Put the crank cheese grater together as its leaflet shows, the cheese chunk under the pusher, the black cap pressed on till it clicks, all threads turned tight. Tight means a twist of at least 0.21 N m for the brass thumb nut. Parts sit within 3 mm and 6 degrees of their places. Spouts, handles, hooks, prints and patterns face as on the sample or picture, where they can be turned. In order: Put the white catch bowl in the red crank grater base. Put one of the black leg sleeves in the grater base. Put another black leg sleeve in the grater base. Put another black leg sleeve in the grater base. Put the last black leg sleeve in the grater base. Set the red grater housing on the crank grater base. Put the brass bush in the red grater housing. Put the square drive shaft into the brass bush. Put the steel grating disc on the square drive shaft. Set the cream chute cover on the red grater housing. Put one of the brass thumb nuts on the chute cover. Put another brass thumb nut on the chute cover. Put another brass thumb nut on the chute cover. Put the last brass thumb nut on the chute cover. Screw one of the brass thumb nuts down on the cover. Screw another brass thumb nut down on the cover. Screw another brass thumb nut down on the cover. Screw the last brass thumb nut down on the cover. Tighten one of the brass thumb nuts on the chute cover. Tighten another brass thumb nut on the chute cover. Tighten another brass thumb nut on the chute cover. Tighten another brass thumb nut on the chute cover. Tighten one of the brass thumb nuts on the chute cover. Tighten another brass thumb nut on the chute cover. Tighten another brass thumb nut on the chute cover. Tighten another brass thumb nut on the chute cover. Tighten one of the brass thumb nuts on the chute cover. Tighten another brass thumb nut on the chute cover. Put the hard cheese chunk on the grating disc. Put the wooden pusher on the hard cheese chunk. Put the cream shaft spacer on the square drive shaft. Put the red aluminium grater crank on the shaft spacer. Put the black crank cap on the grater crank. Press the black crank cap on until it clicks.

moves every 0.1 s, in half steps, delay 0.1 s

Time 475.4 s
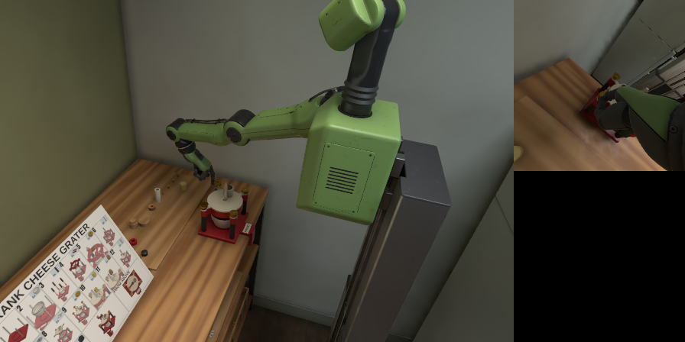C534 R460707543481598501597519484000t533578595i531605623m505540564r490538559e499629506

R509500508i500504499
R511500509i500506498
R514502508499502497500i500506498
R517502506500502496500i500509497
R517502503500504496500i499507497
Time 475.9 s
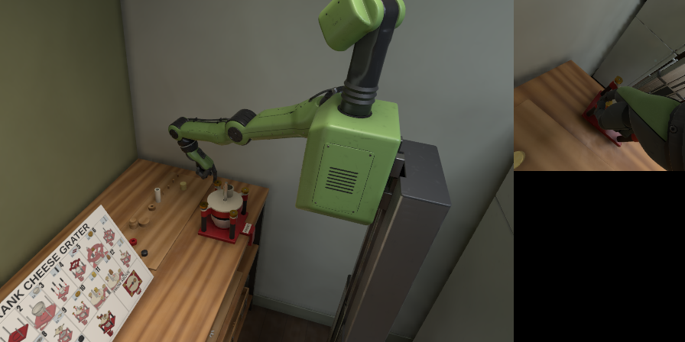C534 R462708545482598501597518484000t533578595i531606623m505540564r490538559e500630507

R517504499500504496500i498507497
R514502497500506496500i498507497
R514502492499506494500i497507497
R511502490499504494500i497506498
R510502487500502496500i496504499
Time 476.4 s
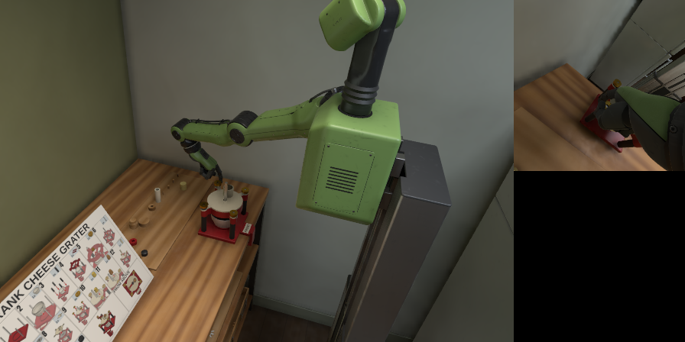C534 R466708545487599501597513481000t533578595i530614619m505540564r490538559e501631508

R506500483502498497500i497502499
R505498480501492498500
R505498477499486502500i500498501
R503498476500484504500i501498501
R500500481i501494503
